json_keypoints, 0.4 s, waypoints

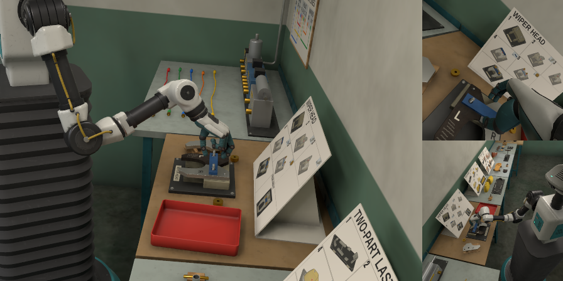R 460 -355 95, 1 -1 -100, 89 -46 1, 40, tips 15 19 125, 24 74 126, 7 74 125, -10 40 66, -21 39 60. Base. Camera -193 -1529 764, 43 80 -42, 89 -44 9
{"arm": {"points": [458.7, -354.5, 214.8, 433.4, -341.4, 94.4, 487.1, -369.1, 95.3], "thumb": [15.0, 18.9, 124.6], "index": [24.0, 74.0, 125.6], "middle": [6.6, 74.4, 125.4], "ring": [-9.8, 40.4, 66.1], "little": [-21.1, 38.7, 60.0]}, "base": [0.0, 0.0, 0.000]}

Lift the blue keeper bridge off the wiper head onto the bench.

{"arm": {"points": [457.8, -353.3, 186.9, 441.9, -344.6, 66.5, 479.0, -364.2, 67.5], "thumb": [15.4, 27.8, 123.1], "index": [23.6, 68.2, 124.1], "middle": [6.6, 69.8, 124.0], "ring": [-9.8, 40.4, 65.1], "little": [-21.1, 39.2, 58.5]}, "base": [0.1, 0.0, 0.000]}
